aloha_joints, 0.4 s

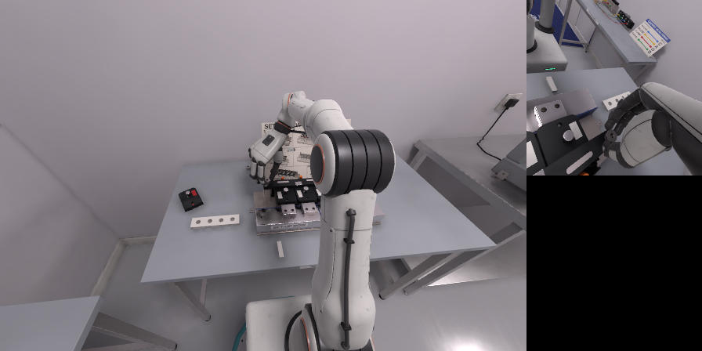R joints 3 23 82 -11 120 -167, 554 75 956, 0 0 -100, -52 86 0, 19, tips 21 46 177, 34 86 178, 9 87 178, -14 57 94, -30 55 85. Torso joints 383. Base. Head -6 42. Camera 25 148 1457, 74 -8 -67, -10 -99 0
[0.048, 0.401, 1.425, -0.189, 2.092, -2.912, 0.14, 0.021, 0.046, 0.177, 0.034, 0.086, 0.178, 0.009, 0.087, 0.178, -0.014, 0.057, 0.094, -0.030, 0.055, 0.085, 0.383, 0.000, 0.000, 0.000, -0.104, 0.733]

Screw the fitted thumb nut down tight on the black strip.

[0.049, 0.400, 1.426, -0.189, 2.091, -2.912, 0.01, 0.023, 0.068, 0.169, 0.032, 0.076, 0.174, 0.009, 0.075, 0.173, -0.014, 0.057, 0.090, -0.029, 0.056, 0.081, 0.383, 0.000, 0.000, 0.000, -0.104, 0.733]
